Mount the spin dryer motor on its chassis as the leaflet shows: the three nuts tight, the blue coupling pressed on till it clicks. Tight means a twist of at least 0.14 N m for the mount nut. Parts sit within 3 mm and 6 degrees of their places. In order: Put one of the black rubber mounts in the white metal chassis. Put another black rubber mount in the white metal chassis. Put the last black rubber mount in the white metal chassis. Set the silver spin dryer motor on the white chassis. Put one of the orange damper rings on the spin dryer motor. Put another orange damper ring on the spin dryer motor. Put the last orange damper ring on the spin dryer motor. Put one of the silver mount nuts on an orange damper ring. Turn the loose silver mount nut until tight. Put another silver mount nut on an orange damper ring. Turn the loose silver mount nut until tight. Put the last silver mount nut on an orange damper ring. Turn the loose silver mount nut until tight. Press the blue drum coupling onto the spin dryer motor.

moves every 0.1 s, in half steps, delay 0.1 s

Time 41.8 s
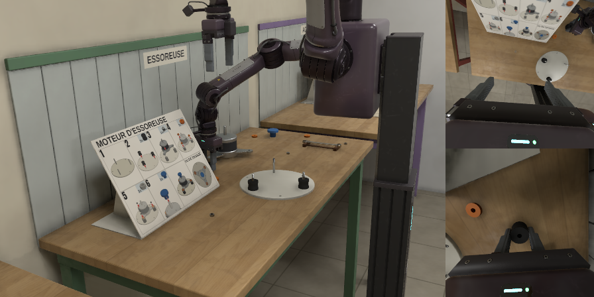C517 R481646667500600500428500569035e544542687 L496538573500600500544500590110e554470521

R504498500
R512492497
R525486495
R541476490e511472531
R558464486e519466544
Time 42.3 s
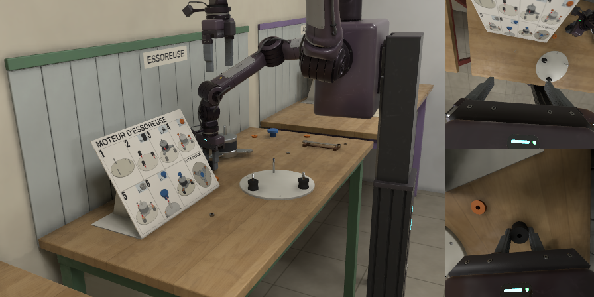C517 R484645666500600500428500569035e545540690 L496538573500600500544500590110e554470521

R572456483e525468553
R583452479e529468553
R585450477
R585452477
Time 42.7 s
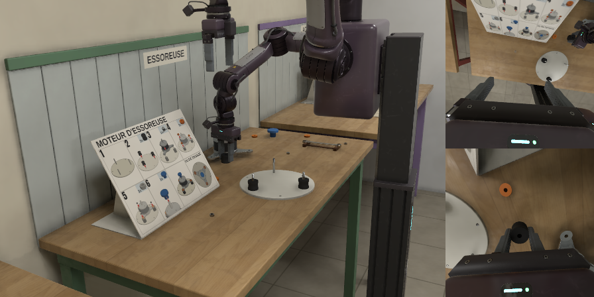C517 R500635661499600500428499569035e551532702 L496538574500600500544500590110e554470521

R587462477
R589466477
R593474476e523484527
R593480476e518486518
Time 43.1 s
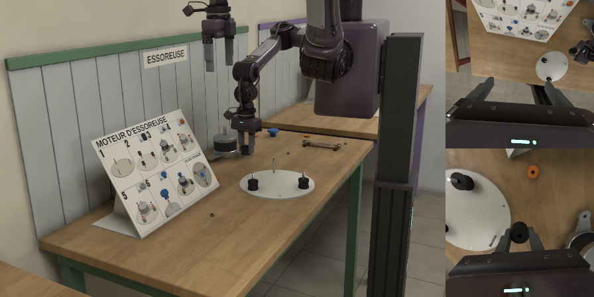C517 R519626656499600500428499569035e558528710 L496538573500600500544500590110e554470521

R591484475
R585488479
R564494483
R545502489
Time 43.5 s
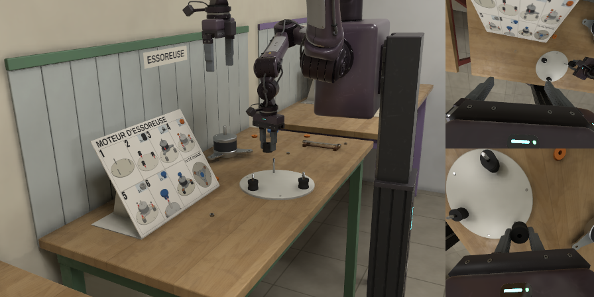C517 R538623651499600500428500569035e561526714 L496538573500600500544500590110e554470521

R527506493
R510508497
hold
R502500500
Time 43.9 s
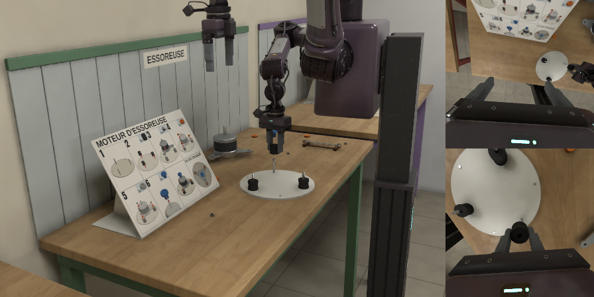C517 R542625649500600500428500569035e561528714 L496538574500600500544500590110e554470521

hold
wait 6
R504500502
R501502506
R501508508
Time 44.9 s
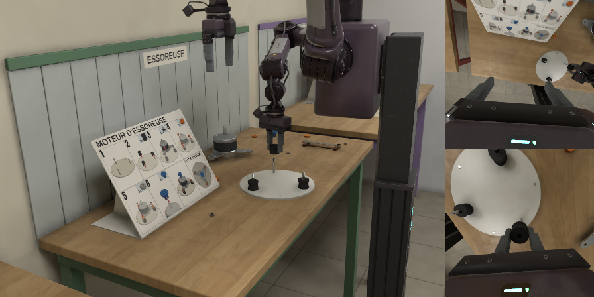C517 R542625650500600500428500569035e562528714 L496538573500600500544500590110e554470521

R501514508
R501518506
R504522504
R504524502
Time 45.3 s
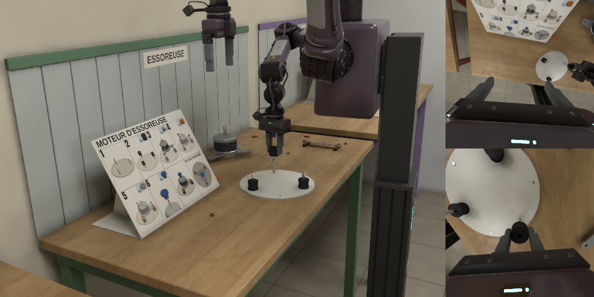C517 R542628651500600500428500569035e562529715 L496538574500600500544500590110e554470521

R502524500e494508495
R502528500
R502530500
R504534500
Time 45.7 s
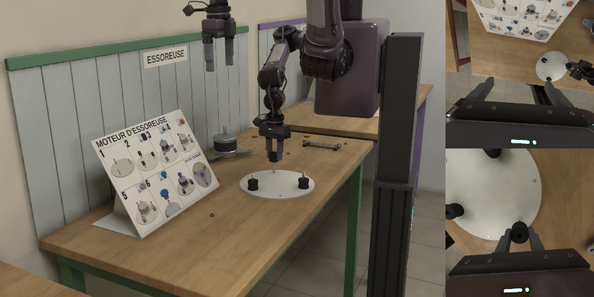C517 R542634651500600500428500569035e561532714 L496538573500600500543500590110e554470521

R504538500
R502534500
R502528500
R504518500
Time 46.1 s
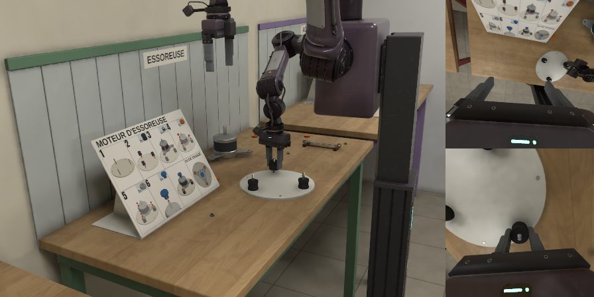C517 R542642651500600500428500569035e560537713 L496538573500600500544500590110e554470521

R504510500
hold
hold
R502500500500500500515
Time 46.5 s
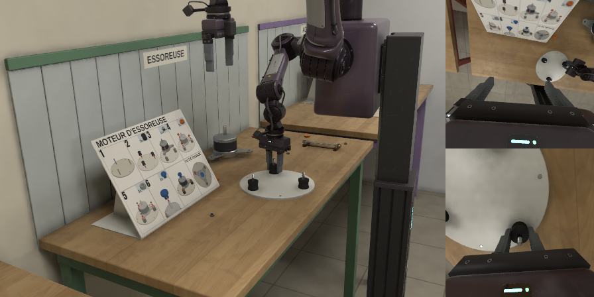C517 R542644651500600500428500569035e560539713 L496538573500600500544500590110e554470521

hold
hold
hold
hold
hold
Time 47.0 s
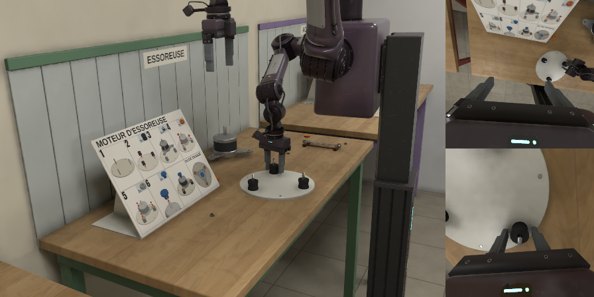C517 R542645651500600500428500569050e560539713 L496538573500600500544500590110e554470521

R502496500
R502488502
R504474502500500500540
R504450500500500500540
R500430500500500500540e507454509 Le496500504
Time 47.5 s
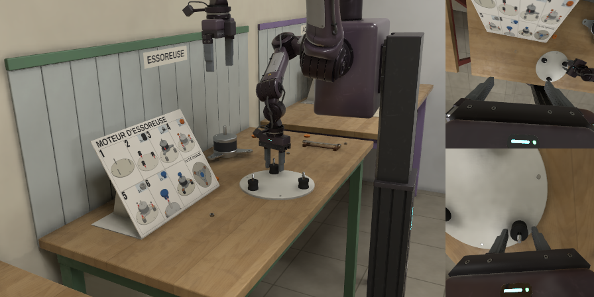C517 R542642651500600500428500569050e561538714 L496538573500600500544500590110e554470521

R493422511500496500540e513444511
R483424526500490500540
R467438547500482500540
R451454565500476500527
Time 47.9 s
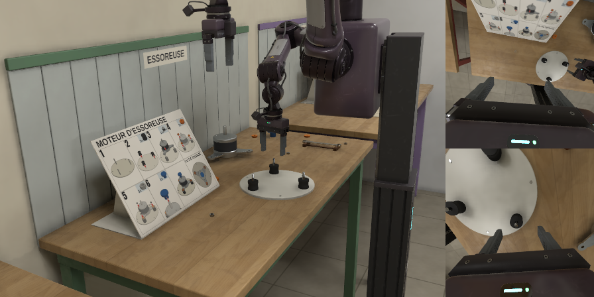C517 R540626654500600500425500567083e564527717 L496538573500600500544500590110e554470521

R437468580500472500500
R430476589500468500500e527478515
R428480593500466500500e517476506
R428480593502466500500
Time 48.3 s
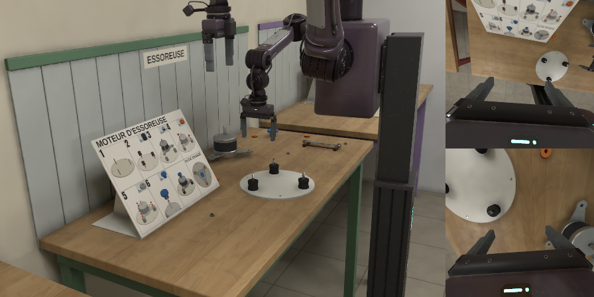C517 R527618671500600500413500549110e572520722 L496538574500600500544500590110e554470521

R430478591502466500500
R430478591500466502500
R431482587500466502500
R437486582502468500500e472490477
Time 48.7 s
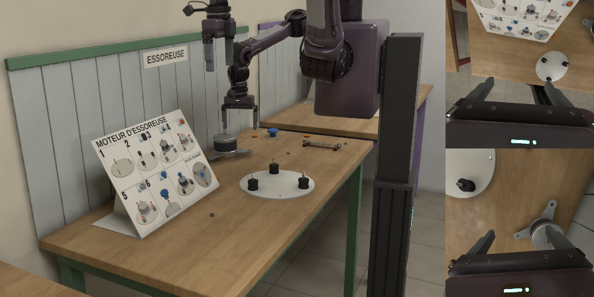C517 R510613692500600499403500525110e573517721 L496538574500600500544500590110e554470521

R449492565502476500500e470492475
R463498546502482502500e476502481
R481504524e485504488
R497506510500496502500
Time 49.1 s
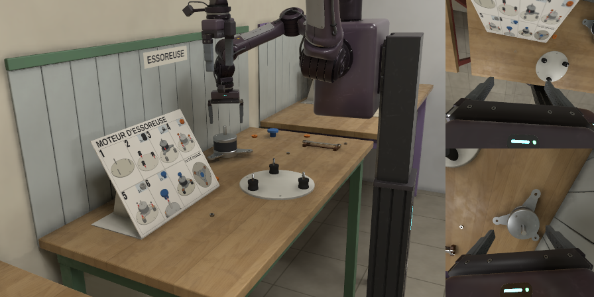C517 R498612707500600500400500506110e567516717 L496538574500600500544500590110e554470521

R502502502
hold
hold
hold
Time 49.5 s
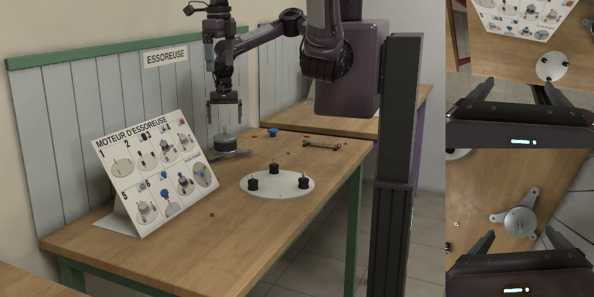C517 R497613708500600500400500504110e567516717 L496538574500600500544500590110e554470521

R502500500
hold
R502506500500502500500
R504514502
R504526504500504500500
R502536504500506500500
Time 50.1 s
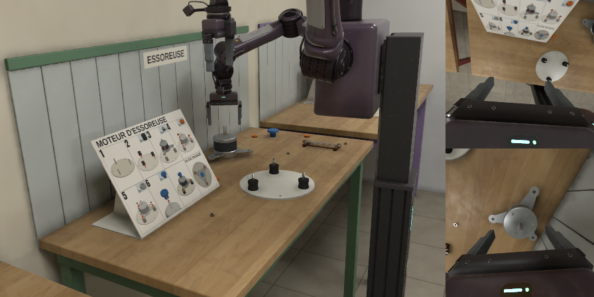C517 R497614708500600500400500505110e567517717 L496538574500600500544500590110e554470521

R502546504500506500500
R504550504502506500500
R504548502
R502544500
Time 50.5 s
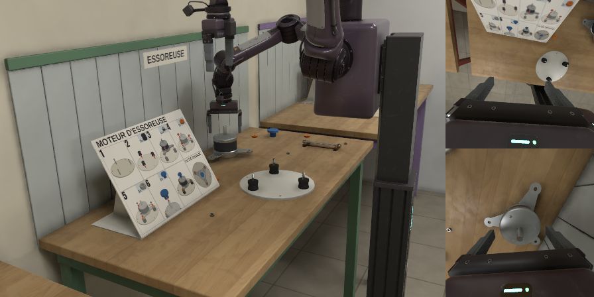C517 R497624709500600500400500509110e565523717 L496538574500600500544500590110e554470521

R502538498
R502528498
R502516500
R502508500
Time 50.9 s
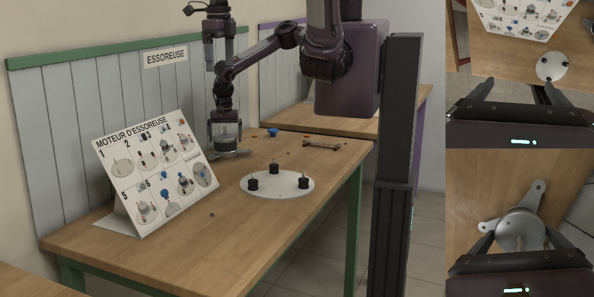C517 R497633709500600501400500510110e563528716 L496538574500600500544500590110e554470521

hold
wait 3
R504498500500500500460
R504500500500500500460
R502500500500500500460
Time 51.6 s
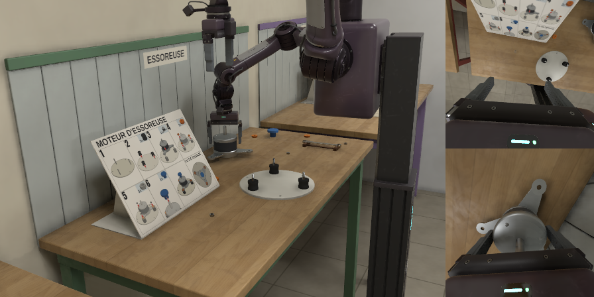C517 R497634709500600500400500510110e563528716 L496538574500600500544500590110e554470521

hold
R502498498500500500460
R504498498500500500490
R504496498500500500490
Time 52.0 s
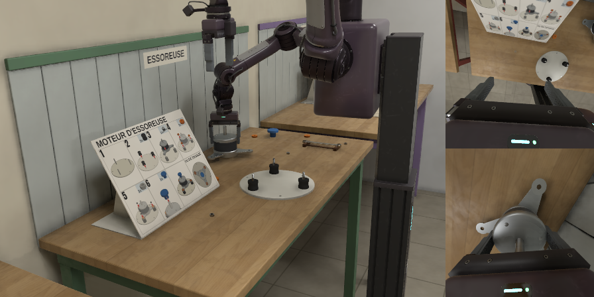C517 R497634709500600501400500510098e563528716 L496538574500600500544500590110e554470521

R507494491500502500490
R512488481
R522476462498504500500
R530464449498508500500
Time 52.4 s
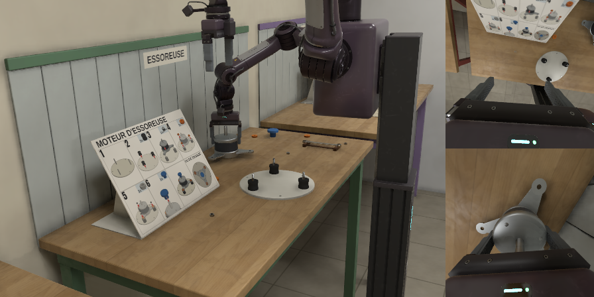C517 R499634707500600501401500511098e564528716 L496538574500600500544500590110e554470521

R531448437500508502500e510472505
R533426431500510502500e510466503
R536428427500510500500e510472503
R536438429500510500500e506480501
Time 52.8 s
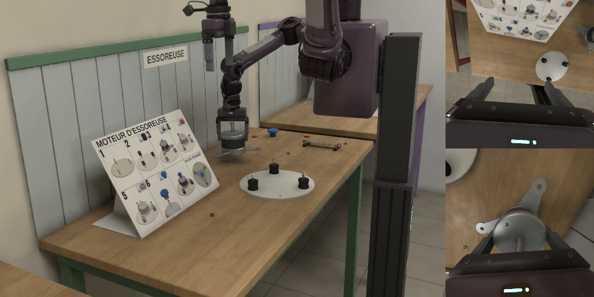C517 R506625694500600500402500519098e567524719 L496538574500600500544500590110e554470520

R538448430498510500500e500482496
R535448431498510502500e499480494
R537448432500510502500e497480492
R540450430500512502500e493478487
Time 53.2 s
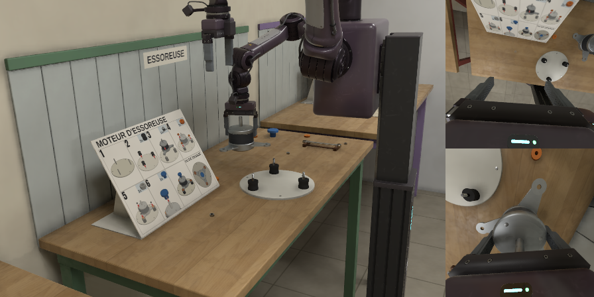C517 R514617678500600500404500526098e569520719 L496538574500600500544500590110e554470521

R540458426500510500500e486472480
R540468426498510500500e481474474
R540480426498510500500e477484471
R542488424500510500500e471494469
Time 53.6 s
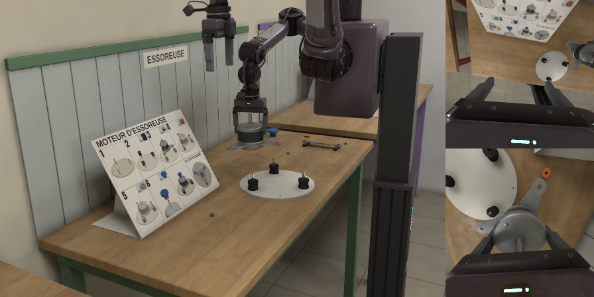C517 R522611662500600500406500535098e566515716 L496538574500600500544500590110e554470521

R544492424500510500500e467504466
R544492424498510500500e468508464
R546494424498510500500e467492454
R544494424500510502500e465482446
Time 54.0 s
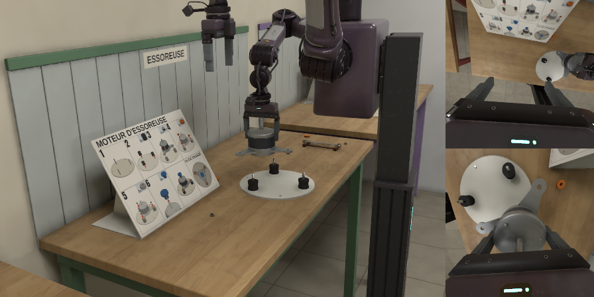C517 R531613645501600500410500543098e559516709 L496538574500600500544500590110e554470521

R542494428500510500500e466492444
R539496434498508500500e469504449
R531500449498506500500e476508457
R524502466498504500500e485510470
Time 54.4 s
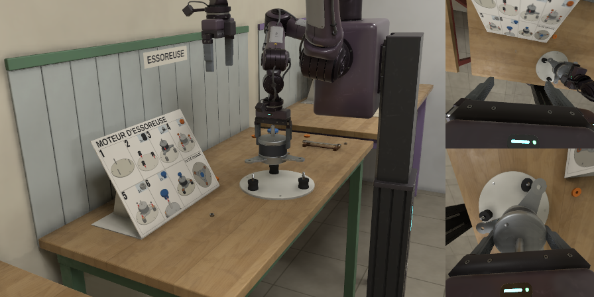C517 R539615630500600501413500549098e551515697 L496538573500600500543500590110e554470521

R514498483e492508481
R507494495500502500500e497504492
R504492500e500500496
Re502498500
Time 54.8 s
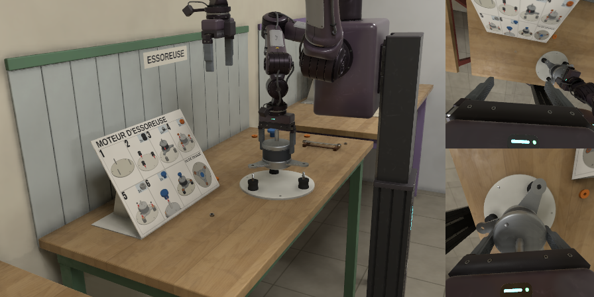C517 R541617626500600501414500551098e548518693 L496538574500600500544500590110e554470521

Re504494502
Re502492500
R502486500e504494502
Re502494500
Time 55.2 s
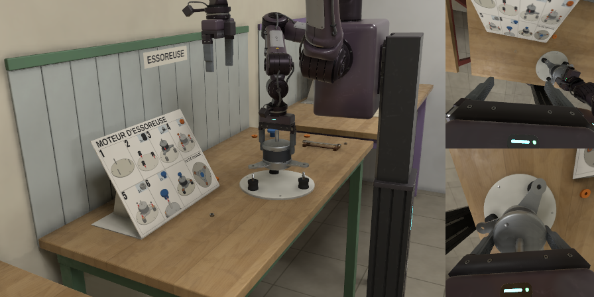C517 R542618626501600501414500551098e548518692 L496538573500600500544500590110e554470521

Re502494500
Re502494500
Re502494500
Re502494500
Re502494500
Re502494500
Re502494500
Re502494500
R504488500e502494500
R504490500e502496500
R504494500498500502500e504494502
